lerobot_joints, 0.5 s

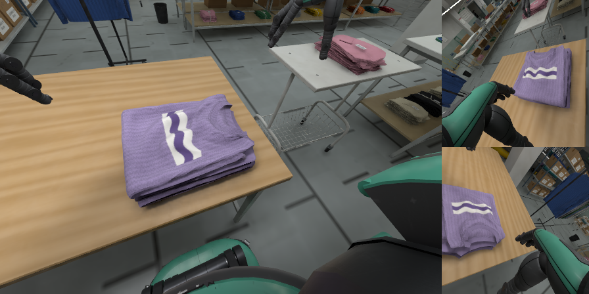R joints 70 83 -28 105 108 -86 -20, 458 -349 275, 0 0 -100, 71 70 0, 96, tips 15 -12 123, 21 105 125, 4 106 125, -13 107 122, -28 104 102. L joints 112 78 -66 134 106 -77 17, 378 166 270, 0 1 -100, -71 70 1, 96, tips 15 12 123, 21 -106 124, 4 -106 125, -13 -107 122, -27 -101 104. Torso joints 190. Base. Head -22 44. Camera 156 -31 426, 52 -27 -81, -37 -93 7
{"right_j1.pos": 69.6, "right_j2.pos": 82.5, "right_j3.pos": -27.7, "right_j4.pos": 105.1, "right_j5.pos": 108.2, "right_j6.pos": -86.3, "right_j7.pos": -19.6, "right_grip.pos": 100, "right_thumb_x.pos": 15.5, "right_thumb_y.pos": -12.0, "right_thumb_z.pos": 123.1, "right_index_x.pos": 21.2, "right_index_y.pos": 104.5, "right_index_z.pos": 124.6, "right_middle_x.pos": 3.5, "right_middle_y.pos": 106.3, "right_middle_z.pos": 125.5, "right_ring_x.pos": -12.7, "right_ring_y.pos": 107.0, "right_ring_z.pos": 121.8, "right_little_x.pos": -28.4, "right_little_y.pos": 103.9, "right_little_z.pos": 102.5, "left_j1.pos": 111.5, "left_j2.pos": 77.5, "left_j3.pos": -66.3, "left_j4.pos": 134.0, "left_j5.pos": 105.6, "left_j6.pos": -76.9, "left_j7.pos": 16.6, "left_grip.pos": 100, "left_thumb_x.pos": 15.2, "left_thumb_y.pos": 12.4, "left_thumb_z.pos": 122.9, "left_index_x.pos": 21.2, "left_index_y.pos": -105.6, "left_index_z.pos": 124.3, "left_middle_x.pos": 3.6, "left_middle_y.pos": -106.1, "left_middle_z.pos": 124.8, "left_ring_x.pos": -12.9, "left_ring_y.pos": -106.5, "left_ring_z.pos": 121.8, "left_little_x.pos": -27.5, "left_little_y.pos": -100.9, "left_little_z.pos": 104.1, "t1.pos": 190.4, "forward.pos": 0.0, "left.pos": 0.0, "turn_left.pos": 0.0, "pan.pos": -21.9, "tilt.pos": 44.1}

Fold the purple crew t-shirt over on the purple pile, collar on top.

{"done": true}
